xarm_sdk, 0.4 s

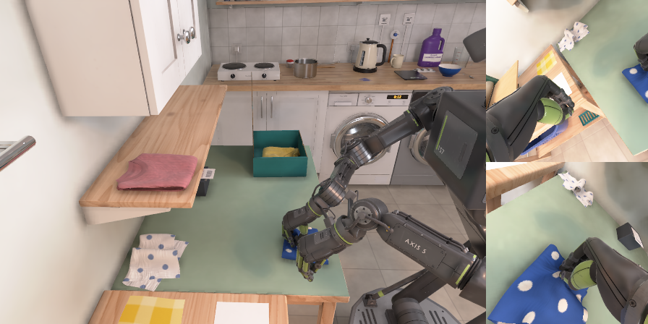R 541 55 841, 1 -1 -100, 100 -2 1, 0, tips 15 36 123, 21 48 125, 4 46 125, -13 47 122, -27 49 110. L 520 276 972, 0 1 -100, -100 7 0, 0, tips 15 -42 123, 22 -51 126, 4 -50 125, -13 -51 121, -28 -53 109. Base. Camera 648 851 1625, 6 -86 -51, -100 -5 -3
right.set_servo_cartesian([541.3, 54.8, 840.7, 179.3, 0.3, 89.1])
right.set_gripper_position(0)
right.move_thumb(14.9, 36.4, 123.4)
right.move_index(21.3, 48.1, 125.0)
right.move_middle(4.0, 46.1, 124.7)
right.move_ring(-12.6, 47.0, 121.5)
right.move_little(-27.2, 49.3, 109.6)
left.set_servo_cartesian([519.6, 275.7, 972.5, 179.8, 0.5, -94.3])
left.set_gripper_position(0)
left.move_thumb(14.6, -41.8, 123.4)
left.move_index(21.6, -51.3, 125.6)
left.move_middle(4.3, -49.7, 125.0)
left.move_ring(-12.9, -50.6, 121.2)
left.move_little(-27.7, -52.8, 109.2)
base.move(0.0, 0.0, 0.0)

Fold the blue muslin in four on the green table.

right.set_servo_cartesian([541.6, 54.8, 838.3, 179.3, 0.3, 89.1])
right.move_thumb(19.8, 72.9, 104.3)
right.move_index(18.2, 26.9, 113.8)
right.move_middle(5.3, 35.7, 118.7)
right.move_ring(-12.6, 46.7, 121.5)
right.move_little(-27.1, 49.3, 109.6)
left.set_servo_cartesian([519.7, 275.8, 972.4, 179.8, 0.5, -94.3])
left.move_thumb(15.6, -44.5, 123.3)
left.move_index(21.1, -48.3, 124.5)
left.move_middle(4.4, -49.4, 124.6)
left.move_ring(-12.8, -51.0, 121.6)
left.move_little(-27.7, -53.6, 109.2)
base.move(-0.1, 0.0, 0.0)
